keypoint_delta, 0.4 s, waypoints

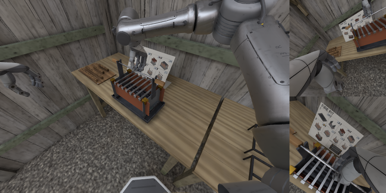R -55 320 524, -22 94 -25, 59 33 74, 12, tips 16 36 134, 25 63 136, 7 64 135, -11 64 131. L -477 298 330, 0 100 0, -19 0 -98, 40, tips 14 -22 134, 25 -79 135, 6 -78 135, -11 -80 131. Base. Camera 598, 0 72 69, 100 0 0

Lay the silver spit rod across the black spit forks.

R501501500504502507494496495t500506499i499494498m499496499r500493500 L500500500499499495501499504t500500499i500500500r500500500 B500500500
